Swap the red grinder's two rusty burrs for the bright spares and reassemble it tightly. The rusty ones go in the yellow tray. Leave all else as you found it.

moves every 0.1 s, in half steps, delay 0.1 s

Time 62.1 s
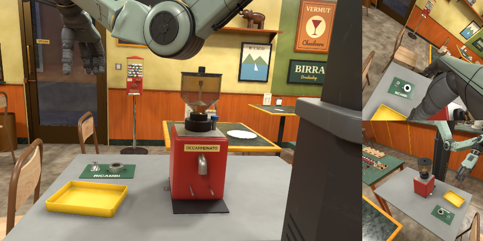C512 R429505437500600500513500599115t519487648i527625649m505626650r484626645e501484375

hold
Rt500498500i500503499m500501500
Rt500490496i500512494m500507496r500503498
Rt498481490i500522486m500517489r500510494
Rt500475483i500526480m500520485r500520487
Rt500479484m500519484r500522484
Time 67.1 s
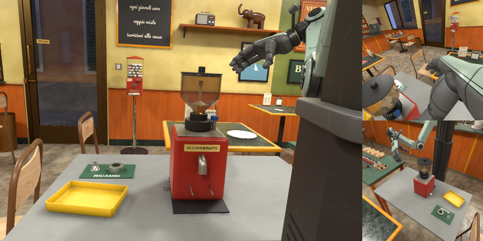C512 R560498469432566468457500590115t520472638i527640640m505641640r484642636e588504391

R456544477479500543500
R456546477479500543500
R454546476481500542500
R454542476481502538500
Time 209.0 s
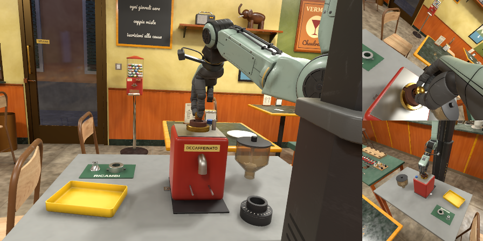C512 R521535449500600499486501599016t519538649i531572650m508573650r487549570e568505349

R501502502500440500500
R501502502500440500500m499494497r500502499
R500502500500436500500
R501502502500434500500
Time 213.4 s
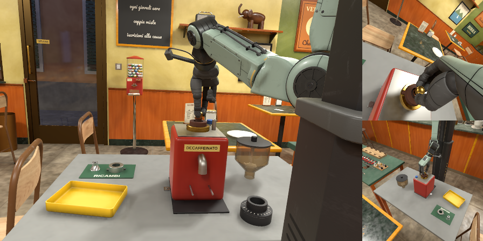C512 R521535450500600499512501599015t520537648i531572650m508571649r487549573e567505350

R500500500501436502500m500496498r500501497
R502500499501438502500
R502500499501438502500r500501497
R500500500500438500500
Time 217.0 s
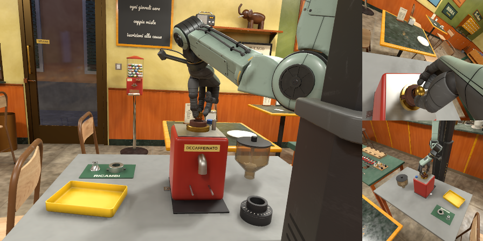C512 R521535450500600501560499580025t519534648i531577650m508579649r487548579e559503359

Rt501501499i500502500m500502500
Rt502506497i499500498m500503498r500500497
Rt503511495i499497498m500500497r500500496
R501500502500490500500t502513496m500497498
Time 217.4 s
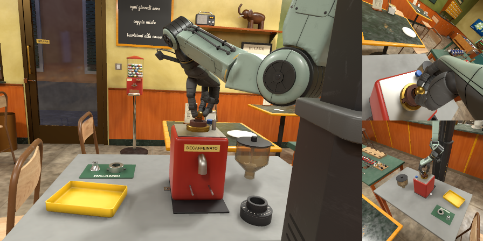C512 R521535449500600500574500567019t519536648i531574649m508576649r487549578e555502363

R501498502500458500500r500500497
R503494501500428500500t501513496i499494498m500496499r500500497
R503492501501420502500r500500497
R503494501501424502500i499493498r500500497
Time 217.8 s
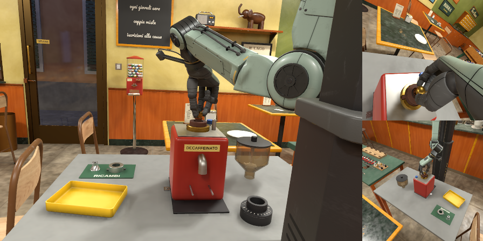C512 R521535449501600499545500589017t519538648i531574649m508573648r487549574e563504355

R501492502501428502500r500501497
R501492502503432501500r500501497
R500498500503434501500r500501497
R502500499501436502500
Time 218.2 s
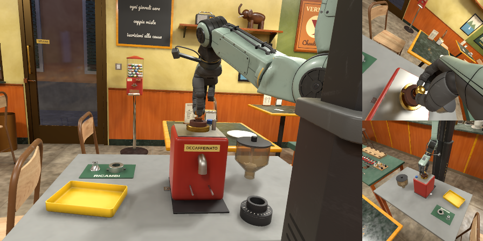C512 R521534450501600500493500600016t519539647i531574649m508574648r487550570e568505349

R500498500501436502500t502512497m500495498r500501498
R500498500500436500500
R501498502500436500500
R501498502501434502500r499501499
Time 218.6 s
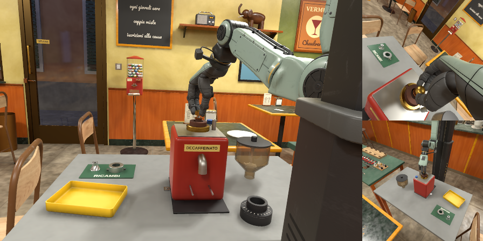C512 R521534449501600500447501585016t519539648i531574649m508574648r487551568e568505351

R500500500501434502500
R500500500500432500500
R500500500498426501500
R501498502498420501500
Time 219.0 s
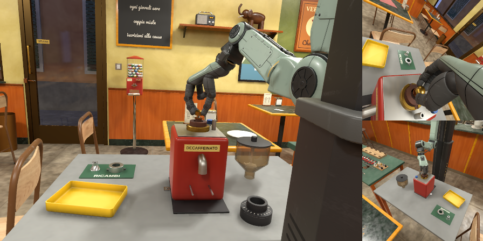C512 R521534449500600501412500547016t519539648i531574649m508574648r486551567e567504361

R501500502497416499500
R500500500497410499500
R500498500498428501500
R500496500498466501500
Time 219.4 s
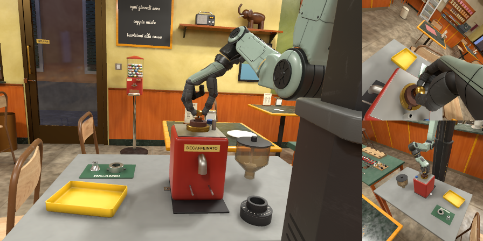C512 R521534450500600501400500492016t519539648i531574649m508574648r486551567e565500375

hold
hold
hold
hold
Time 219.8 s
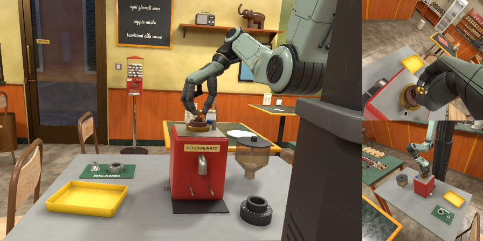C512 R521533449500600500403500477016t519539648i531574649m508574648r486551567e564499380

hold
R499484498500522500500
R496470493500542500500
R486474477500538500500
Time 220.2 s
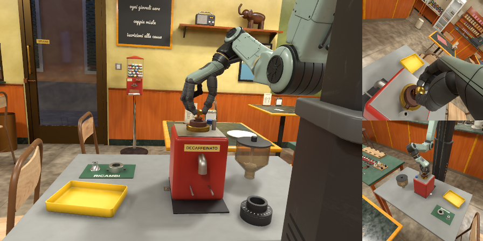C512 R521531450500600500401500489016t519539648i531574649m508574648r486551567e565500376

R475486462502524499500
R465496453502512499500
R460500450500508500500
R462504450498506501500
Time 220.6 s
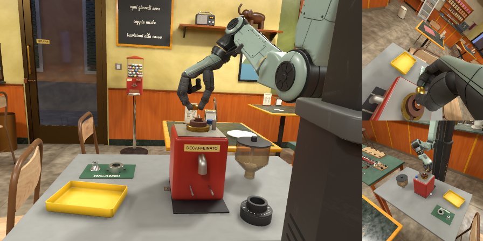C512 R515529441500600500400500505016t519539648i531574649m508574648r486551567e565503365

R468508454498504501500
R479522469t502506499i499495499m499496498
R489534487501502502500
R497544497
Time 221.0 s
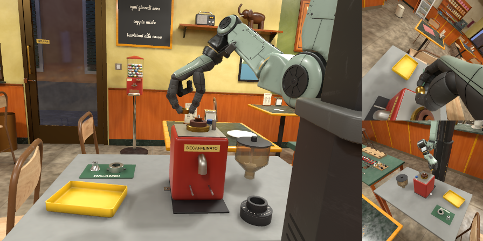C512 R509531433501600500400501508016t519539648i531574649m508574648r486551567e565504360

R500548500t501509498m500497499
R502548499
R502544499t501508498i499496499
R500532500t500502499i500498499m500499499
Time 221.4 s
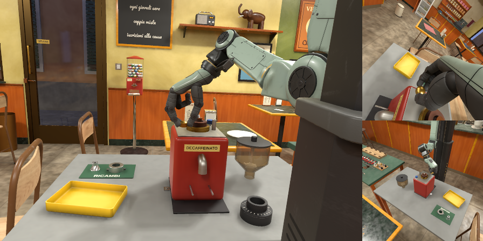C512 R509542433500600500400500509016t520538648i531574650m507573648r486551567e566504356

R500518500t500499500i500500499m500500499
R500508500t500499500i500501500m500501500
Rt500499500
Rt500498500i500501500m500501500
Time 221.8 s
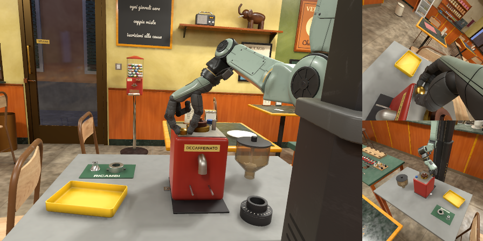C512 R509546433500600500400500509019t520537648i531575649m507574648r486551567e567504355

Rt500496500i500503500m500503500
Rt500495500m500504500
Rm500503500
Rt500495501m499500500
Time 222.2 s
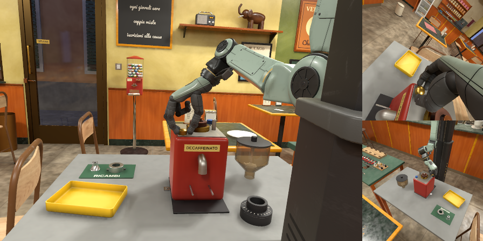C512 R508546433500600500400500509024t520535648i531578650m507577648r486551567e567504355

Rm500498500
R502498499t500496501
R502482499t500496501
R501462502500502500500t500496500i500502500m500502500r500500501
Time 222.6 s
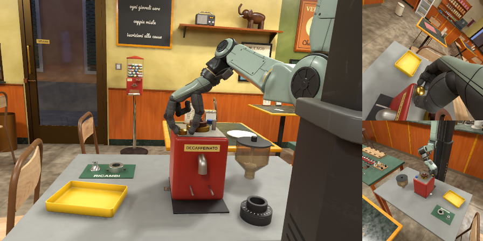C512 R509545432500600500400500509027t520531648i531579650m507576648r486551567e567504355

R502444506500512500500t500496500i500506500m500507501r500498506
R508440512500524500500t500493500i500510500m500512501r501497508
R527456535500532500500t500491500i500512500m501514501r501497508
R545474559500536500500t500489500i500512500m501513501r501499506
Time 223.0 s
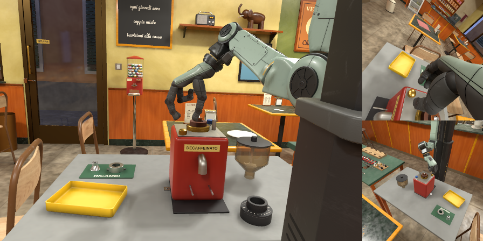C512 R511533436500600500403500525044t520524649i531588650m508587649r487548575e566504356

R553484571500532500500t500489500i500512500m500512501r500500505
R550490567499524498500t500492500i500508500m500508501
R531494542499514498500
R509498514
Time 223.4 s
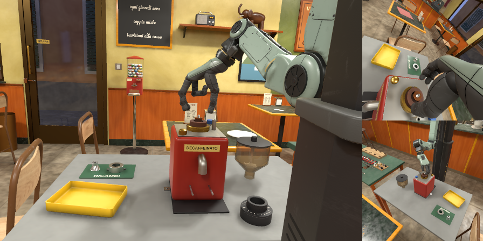C512 R521531449500600499409500542067t519513649i531599650m508599650r487548579e567503362

Rm500501500
hold
hold
hold
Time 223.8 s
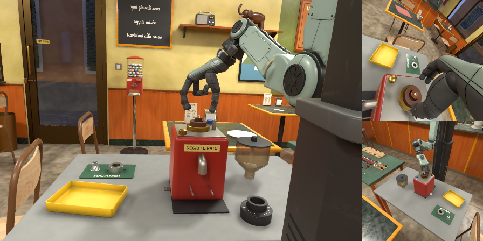C512 R521530449500600500409500542068t519513649i531600650m508600650r487548579e567503363

R500520500
R500536500
R500540500
R500536500t500502500i500498500m500498500
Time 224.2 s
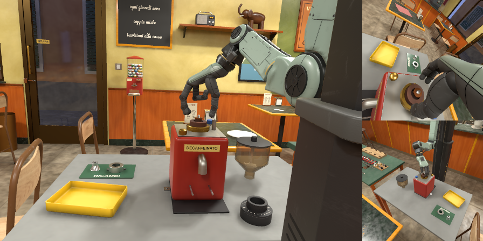C512 R521537450500600500409500542068t519513649i531600650m508600650r487548579e567504361

R500530500t500506500i500495500m500495500
R502522499t500509500i500491500m500491500
R501512497t500511500i500489500m500489500
Rt500501500i500497500m500497500
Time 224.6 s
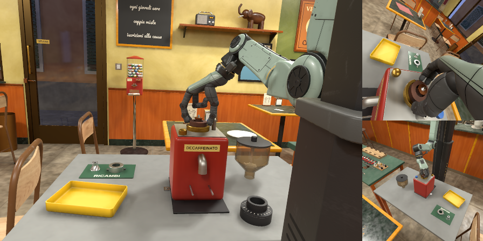C512 R521542450500600500409500542055t519519649i531593650m508593650r487548579e567504360

R500500500t500504500i500499500m500499499r500500499
Rt501512498i499496499m500497498r500500497
Rt502519497i499492499m500493498r500500496
hold
Rt501519497i499489499m500490498r500500497
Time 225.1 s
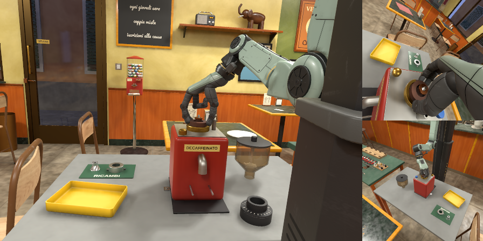C512 R521542449500600500409500542051t520522648i531592650m508591649r487548576e567504359

Rr500500497
Rr500500497
R500494500r500501497
R500486500r500501497
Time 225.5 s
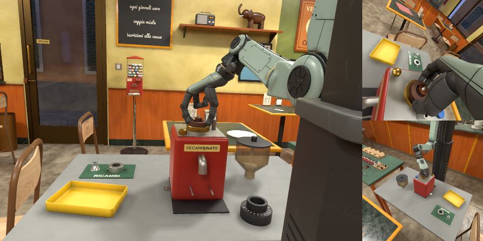C512 R521542449500600500409500542050t519522649i531591650m508591650r487548573e567504359

R498472501
R500462500r500501497
R500456500
R500454500
